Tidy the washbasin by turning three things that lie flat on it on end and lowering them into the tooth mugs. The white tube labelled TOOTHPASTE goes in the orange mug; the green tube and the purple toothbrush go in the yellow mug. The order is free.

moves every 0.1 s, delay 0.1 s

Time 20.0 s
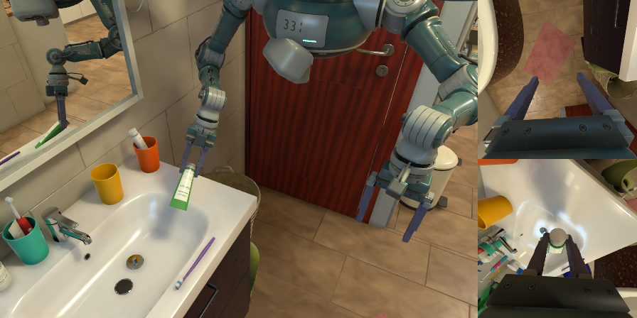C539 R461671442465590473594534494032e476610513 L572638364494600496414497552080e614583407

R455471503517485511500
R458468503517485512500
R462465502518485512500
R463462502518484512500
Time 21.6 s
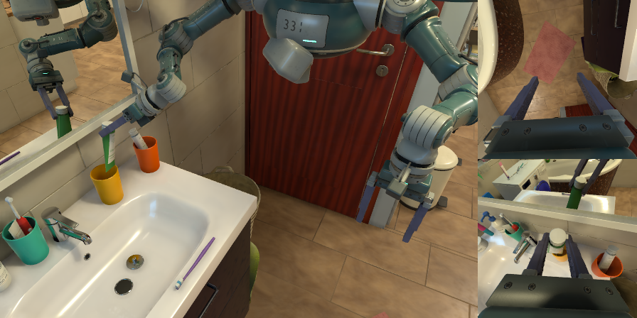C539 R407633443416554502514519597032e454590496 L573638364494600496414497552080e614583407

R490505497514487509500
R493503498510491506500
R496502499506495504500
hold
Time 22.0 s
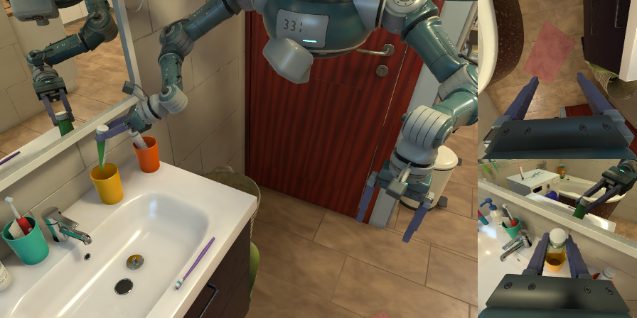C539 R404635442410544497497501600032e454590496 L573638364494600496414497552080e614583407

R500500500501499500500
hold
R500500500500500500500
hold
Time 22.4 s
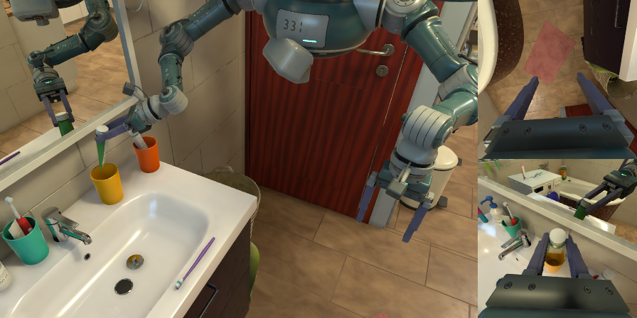C539 R404636442410544496495500600032e454590496 L573638364494600496414497552080e614583407

R500504500
R500509500500500499500
R498518500500500498500
R496526500500500496500
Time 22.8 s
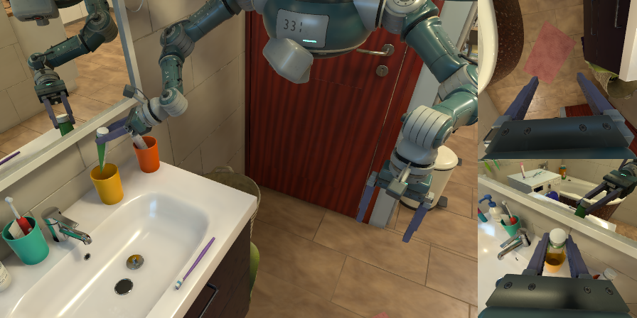C539 R404638442410544496496500600032e455591496 L573638364494600496414497552080e614583407

R494532500500500494500
R492535499500500491500
R489535499500500489500
R487533499500500487500
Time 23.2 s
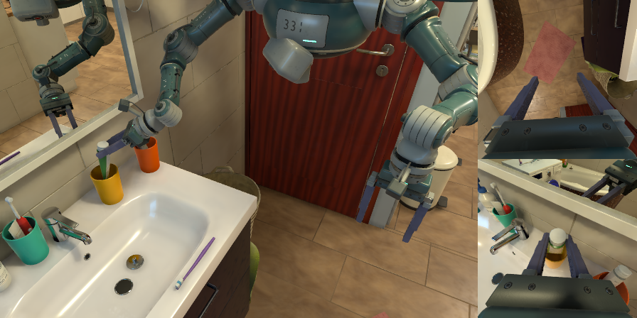C539 R401651442415552497496500600032e457594493 L573638364494600496414497552080e614583407

R487529500500500486500
R487524500500499487500
R490519499500499489500
R492514499500500492500
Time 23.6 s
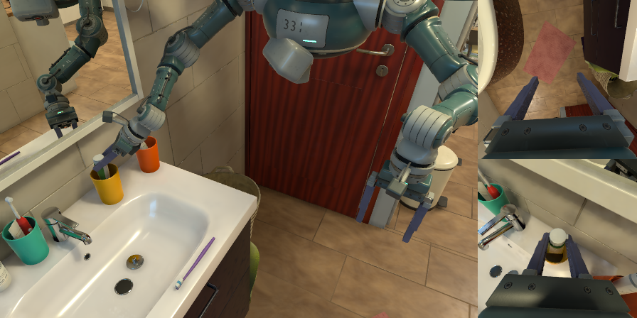C539 R395662442425566497496500600032e459594488 L573638364494600496414497552080e614583407

R495509499500500495500
R497505500500500497516
hold
hold
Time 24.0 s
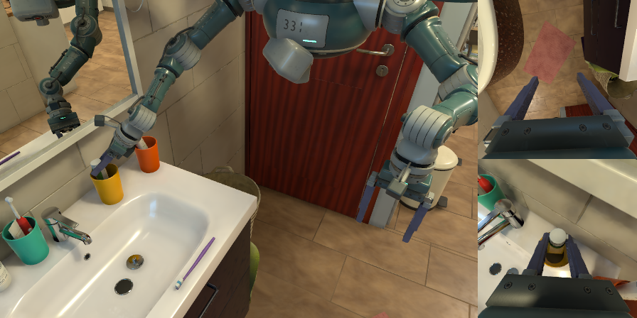C539 R394665441430571497496500600032e460594484 L573638364494600496414497552080e614583407

R500500500
hold
hold
hold
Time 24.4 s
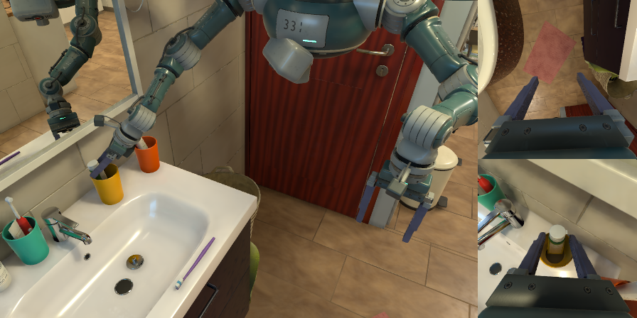C539 R394665441430571497496500600048e460594484 L573638364494600496414497552080e614583407

hold
R502496500 L494500502499500501460
R504491500 L486501505497500501460
R507483500 L474502510495499502460
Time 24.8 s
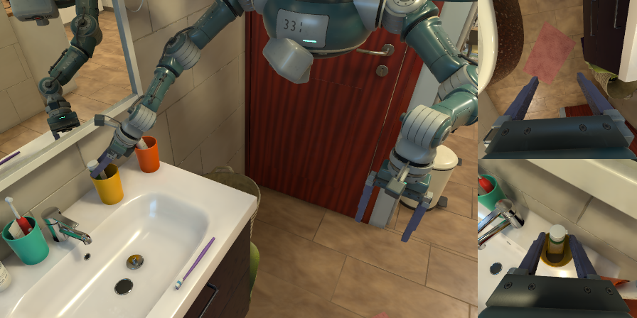C539 R394664441430571497495500600048e460594485 L571638364493600495414497552080e614583407

R510477500 L464503514493499503500
R516472500 L452503518492499505460
R522471499 L445504521491499506464
R531472497 L442504522490499506500
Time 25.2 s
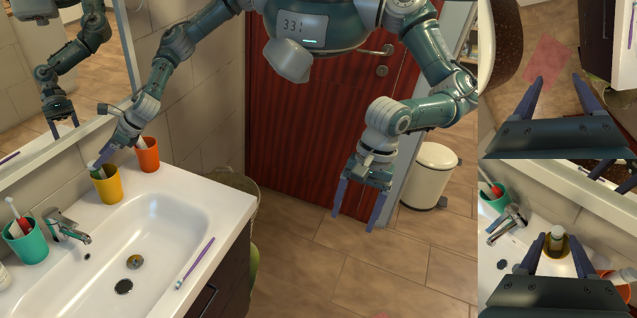C539 R398657441430571496496501600048e456591492 L558639369490599487414498551061e610587408

R536475495 L442504523489499506500
R538480494 L442503522489499506500
R535485494e499498497 L443503522489499506500
R527490495 L443503522490499506500
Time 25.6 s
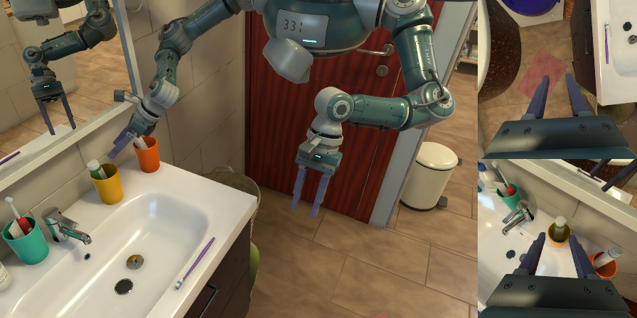C539 R413646439430571496495501600048e454589496 L532641378482594470413499550034e598593409

R518493497 L442503522490499506500e458505508
R509497499 L442503522489499506500e456496505
L443503522489499506500e454489505
L443503523489499506500e451486509
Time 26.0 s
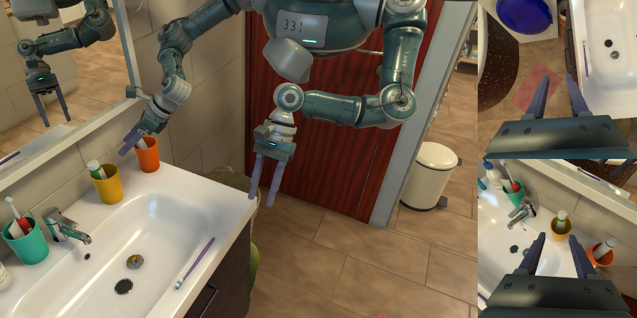C539 R420643439430571497496500600048e453589494 L509642387476587457412500548034e581596412

L444502522490499506500e449483514
L449502520491499505500e452483519
L456502516492499505500e457485523
L468501512494499503500e468488521
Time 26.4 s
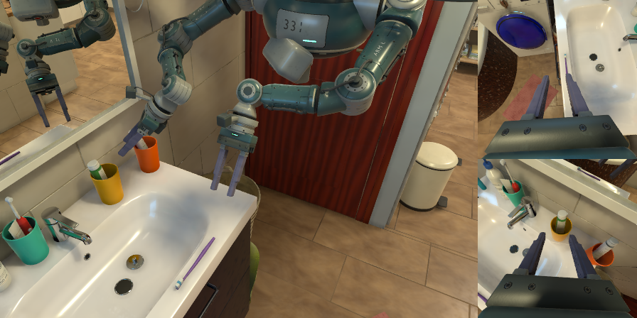C539 R420643439430571497496500600048e454589494 L490643394471579446412500547034e561589417

L479501508496499502500e480489515
L490501504
L497500501500500501500
hold
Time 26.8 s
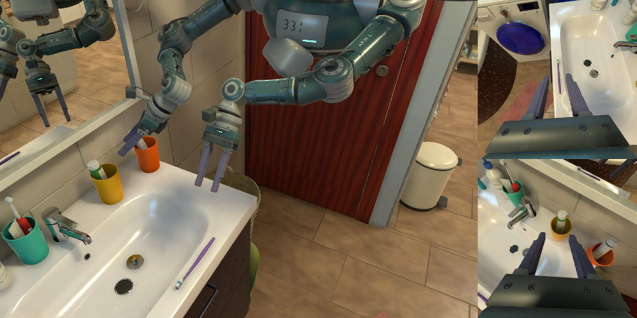C539 R420643439430571497496500600048e454589494 L480643398470574440411501546034e551585424

hold
hold
R500502500 L500502500
R501506500e500507500 L500506500e500506500
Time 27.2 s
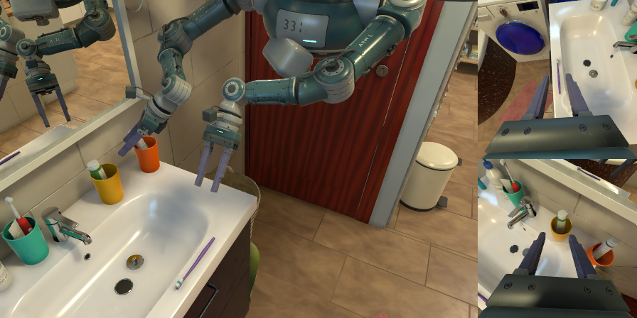C539 R420643439430571497496500600048e454589494 L480643398469574441411500546034e551585423

R501513500e500514500 L500513500e500513500
R500519500e500520500 L500519500e500520499
R500525500e501523500 L500524500e500523500
R500530500e502526499 L500530500e500526502
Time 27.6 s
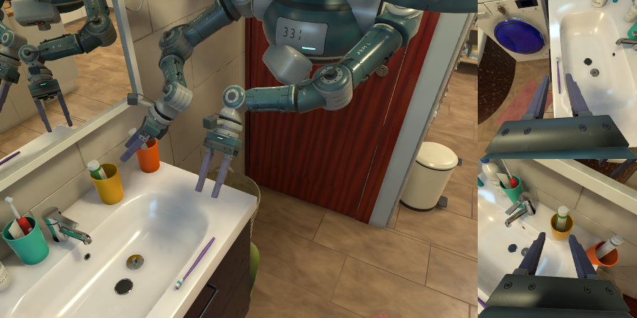C539 R420648439430571497496500600048e454593494 L480648398469574441411500546034e551590423

R500528500e501525500 L500528501e500525502
R500524500e500523500 L500524500e500524501
R500521500e500522500 L500521500e500522500
R500521500e500522500 L500522500e500521499
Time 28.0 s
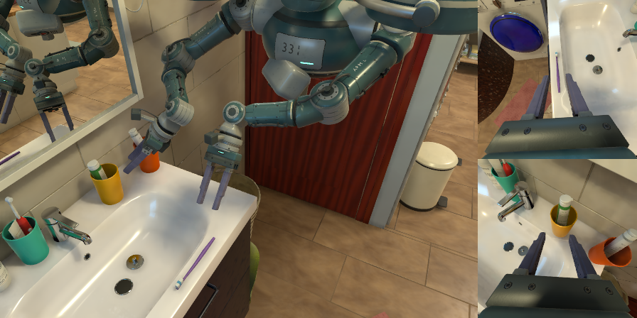C539 R420659438430571497496500600048e454603494 L480659398469574441411500546034e551600424

R500523500e500523500 L500523500e500523500
R500523500e500523500 L500523500e500523500
R500523500e500523500 L500523500e500523500
R500522500e500523500 L500523500e500523500
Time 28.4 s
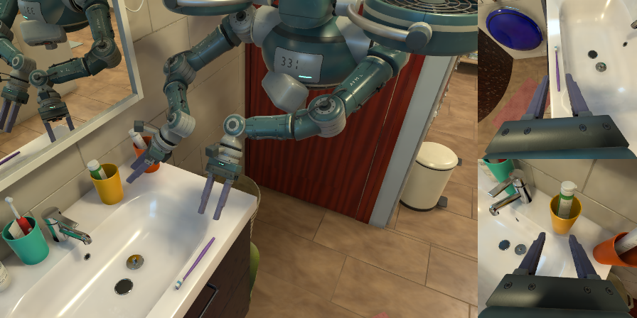C539 R420669438430571497496500600048e454612494 L480669398469574441411500546034e551609424

R500522500e500523500 L500523500e500523500
R500522500e500522501 L500522500e501522499
R500522500e500522500 L500521500e500522499
R500520500e499521501 L500520500e501522499
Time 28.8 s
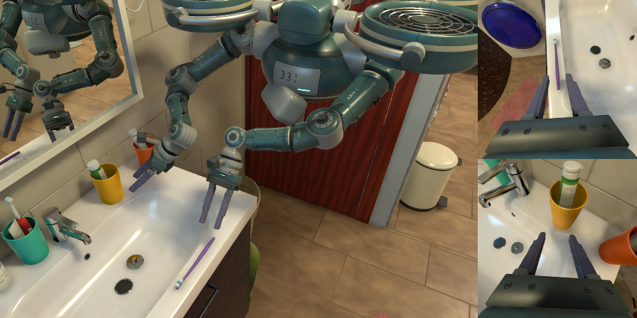C539 R420677438430571497496500600048e454622494 L480677398469574441411500546034e551618424

R500516500e498520501 L500516500e501520497
R500509500e498513501 L500510500e501513497
hold
hold
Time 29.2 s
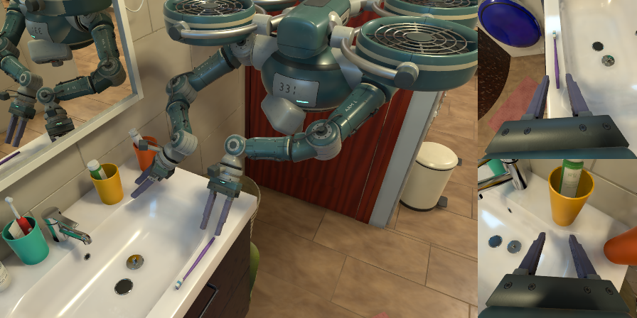C539 R420683439430571497496500600048e454629494 L480683398469574441411500546034e551625423

R500501500
hold
R500501500
hold
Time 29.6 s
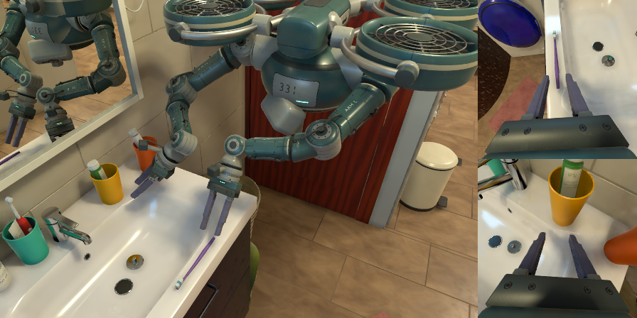C539 R420683439430571497496500600048e454629494 L480683398469574441411500546034e551625423

L500503499
L499507498
L498513496e496498505
L497518495500500500493e493497508
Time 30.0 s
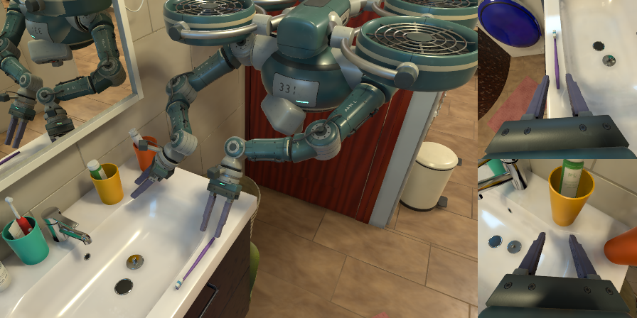C539 R420683438430571497496500600048e454629494 L480685397469574441411500546034e551626424

L498518494e493498509
L498517496e494501509
L499513497500500500493e496502508
L499508498
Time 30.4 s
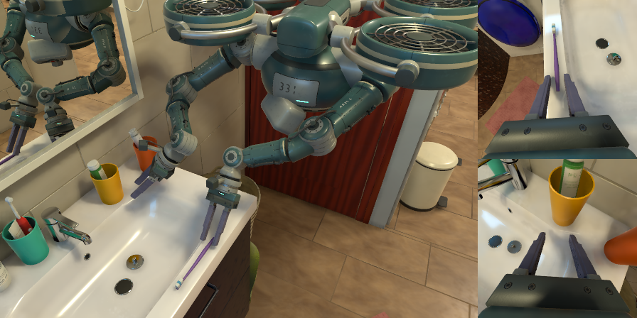C539 R420683438430571497496500600048e454629494 L479692395469574441411500546022e549625427

L499504499500500500493
hold
L500501500500500500495
hold
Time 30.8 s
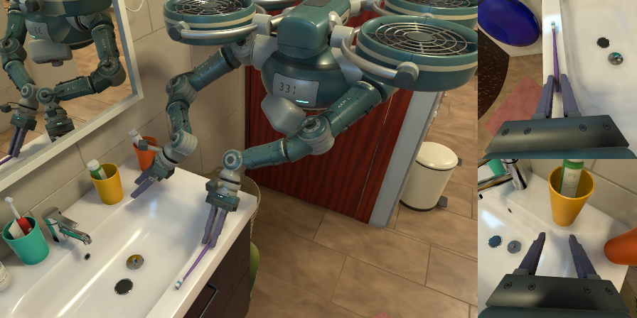C539 R420683438430571497496500600048e454629494 L479693395469574440411500546014e547626429

L500500500500500500496
hold
hold
hold
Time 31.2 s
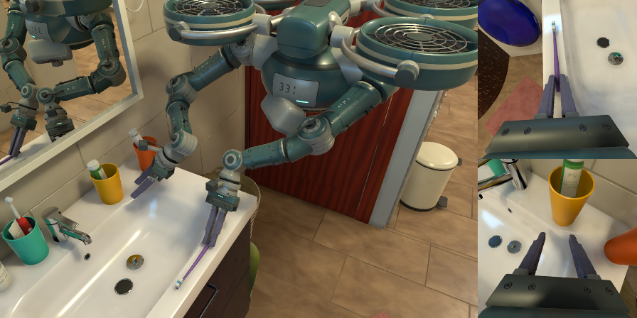C539 R420683438430571497496500600048e454629494 L479693395469574440411500546009e548626429

hold
R501499499499500499485 L500499500
R503495498498500496500 L500495500
R507490495496500492500 L500489500500501499500
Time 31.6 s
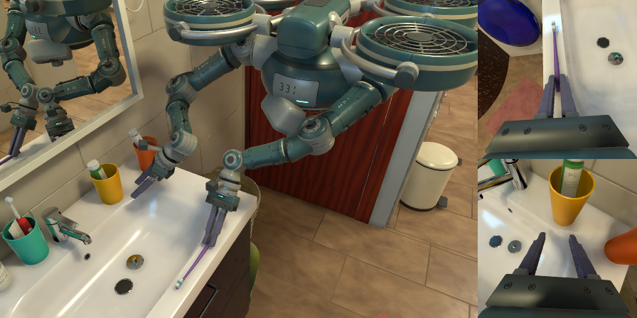C539 R420683438431572496496501600048e454629494 L479693395469574440411500546009e548626429

R511484492493501487500 L501483501501504499500
R516479489491502481500 L502479501502508498500
R521474486488502476500 L504475500502514496500
R523472484487501473500 L505473500502520496500
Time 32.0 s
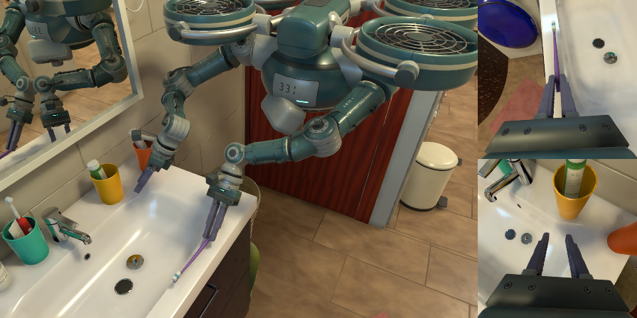C539 R424678436443582491498510600033e451625496 L479687395467575443414501550009e550623423

R524473483487502472500 L506473500501525496500
R525476483487502472500 L505475500501528497500
R526478482486502472500 L503476501500530498500
R526481483486502472500 L501478502498531499500
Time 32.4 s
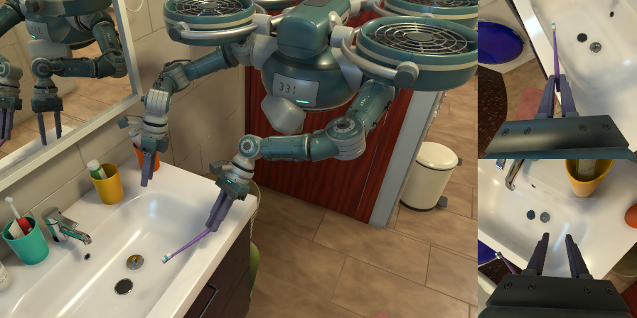C539 R435666428481595474508528596033e449620498 L481676395453578459438504578009e560614410

R526483483486502471500 L500481503496531500500
R526485483486502471500 L498483503495531501500e517481488
R526488483485501471500 L498484503494530502500
R524491484486501472500 L498485502492529503500
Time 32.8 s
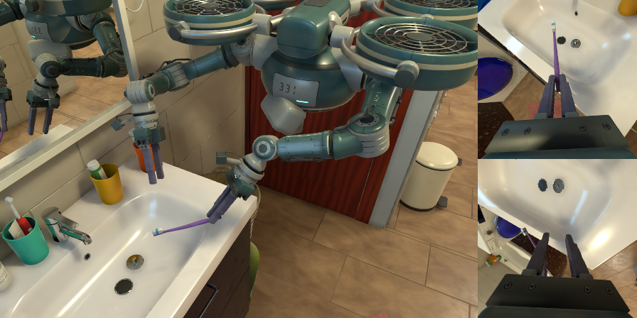C539 R445659422516588456525539589033e448620500 L481668397440577478476509597009e569607403

R521493485488501475500 L498489502490529503500
R517494488490502480500 L497492502488529504500
R512496492493501486500 L497495503487528504500
R507498495496501491500 L498498503486527504500
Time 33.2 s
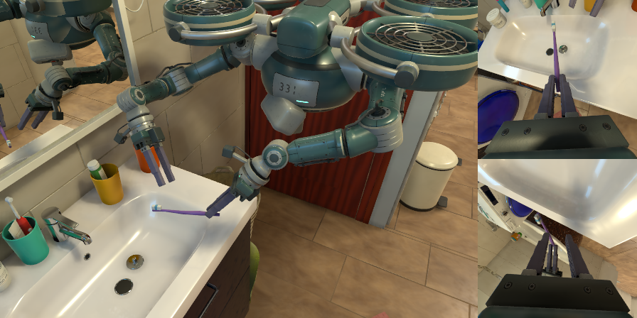C539 R453656416541571443539543581033e450624500 L480664397431572493513522597009e574602401

R503499497498500496500 L499499502487523504500
L499499501488518503500
L500500501491513502500
L500500500494508502500
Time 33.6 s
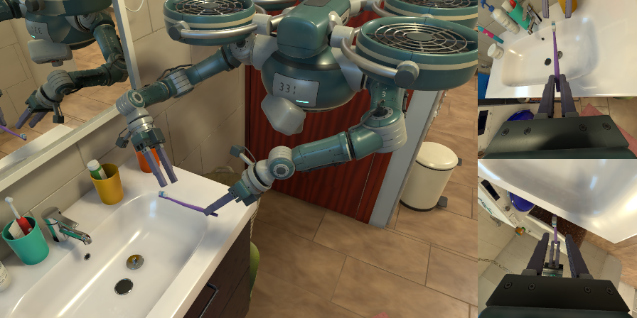C539 R454656415545567441542542580033e451626500 L480663398427568502538539584009e575602400

hold
hold
hold
R502503498
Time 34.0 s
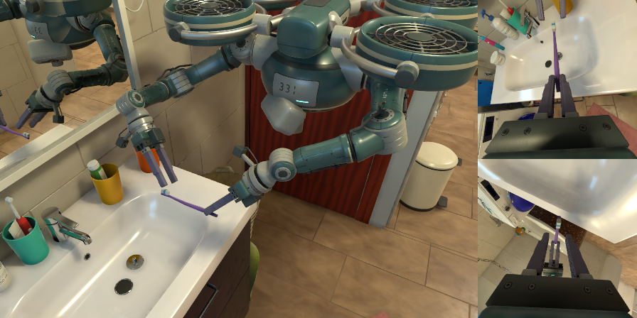C539 R454656415545567441542542580033e451626500 L480663398426567503542542580009e576603400

R505507494
R509513489
R511517485500500500493
R511517485
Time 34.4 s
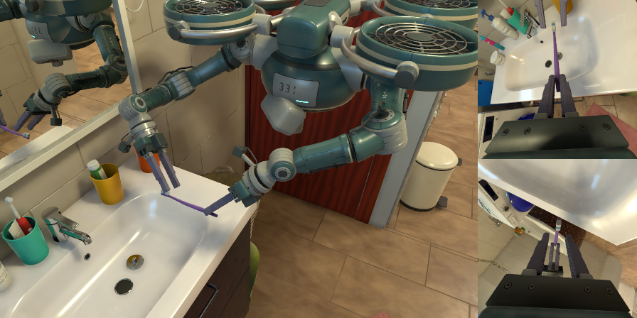C539 R456658413545567441542542580033e452627498 L480663398426567503542542580009e576603400

R510515487
R507511490
R505507494
R501503497500500500493
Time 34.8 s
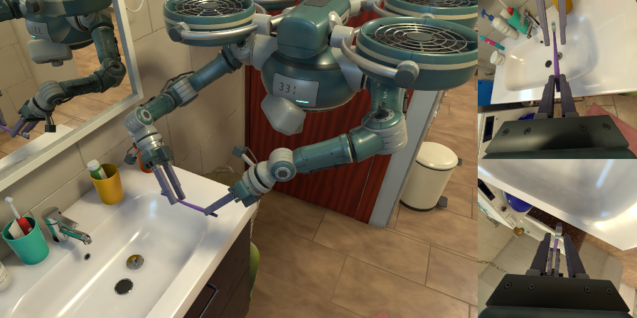C539 R460665408545567441542542581026e454630494 L480663398426567503542542580009e576603400

hold
R500500500500500500493
hold
R500500500500500500495
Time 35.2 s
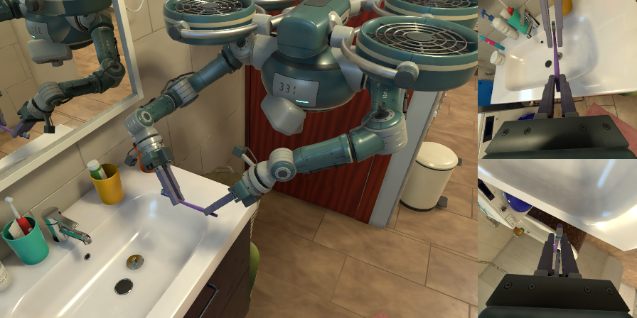C539 R461665407545567441541542581012e455630493 L480663398426567503542542580009e576603400

hold
hold
hold
R500500500500501500497
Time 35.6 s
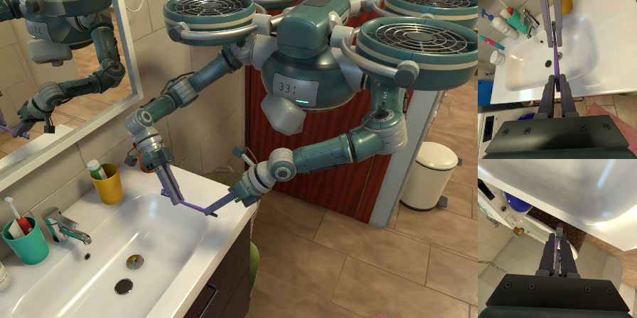C539 R461665407545567441541542581010e455630493 L480663398426567503542542580009e576603400

R500500500500501500497
R500500500501500500497 L500500501500500500521
R499500500501500500497
R499500500500500501497
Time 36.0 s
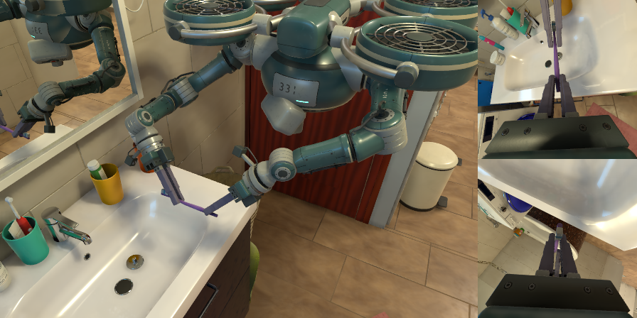C539 R461665407545567441542542581009e455630494 L480663398426567503542542580009e576603400

R500500500500500501497 L500500500
R500500500500500500497
R500500500500500500497
R500500500500500500497
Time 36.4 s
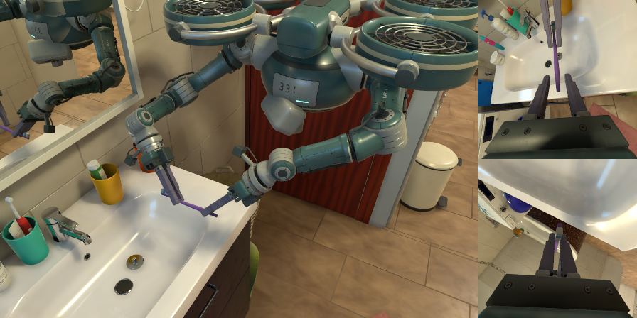C539 R460665407545568442541542581009e454630493 L480663398426567503542542580030e576603400

R500500500500500500497
R500500500500500500497
R500500500500500500497
R500500500500500500497 L502499500
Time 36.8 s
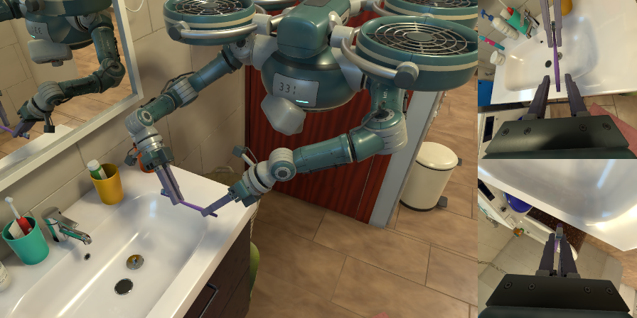C539 R460665407545568442541542581009e454630493 L480663398426567503542542580030e576603400

R500500500500500500497 L504496500
R498498501500500501497 L509492499
R495494503501499503497 L514489499
R487488506502498507497 L521486498500500500540
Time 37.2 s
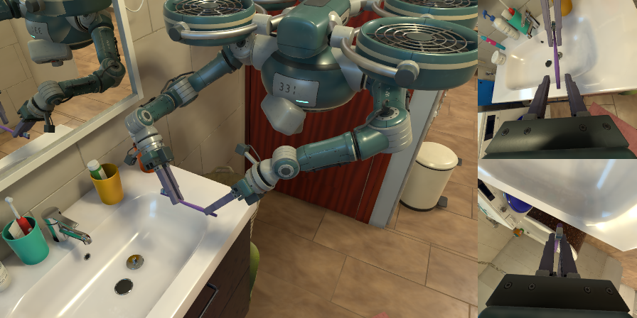C539 R460665407545568442541542581009e454630494 L481662398426567503542543580030e578602400

R479480510504497512500 L528485496500500500540
R471473513505497516500 L532486495501500500540
R465467516507496519500 L533490495500501499540
R462464518508496522500 L528493495500501500540e527492500
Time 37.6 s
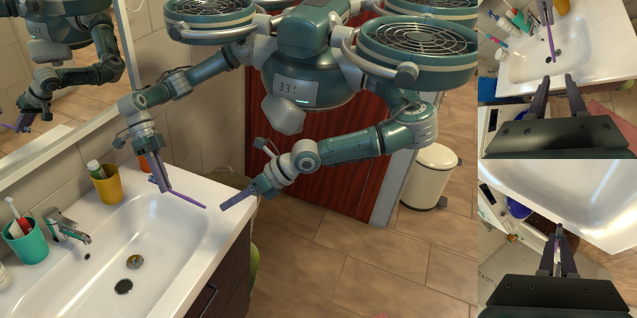C539 R451656412534578447530544584009e451624494 L493655396426567503541542581035e588597398

R460464519508496523500 L520496496500500500540e519494500
R460467519508495524500 L512498498
R459470520508495525500
R459476522509495526500
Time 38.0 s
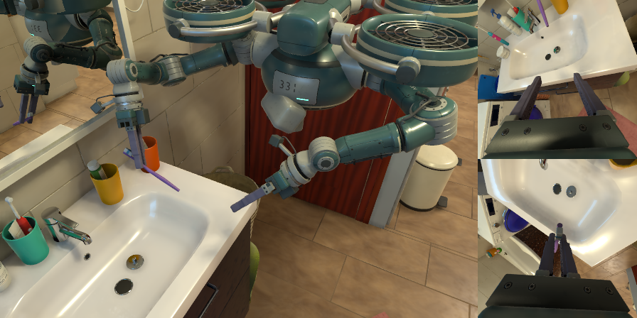C539 R435642419510590457510542590009e447612492 L501654395426567503541543580071e597595398

R460477523509495527500
R460481523510494529500
R461486523510494530500
R464493523510495529500
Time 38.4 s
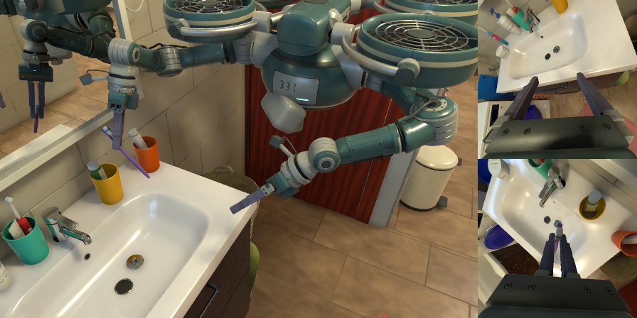C539 R419634428477592468489530595009e446605494 L501654395426567503542542580080e598595398

R465498523509495529500
R469502522509494528500
R473504520509495525497
R479504516507496521497
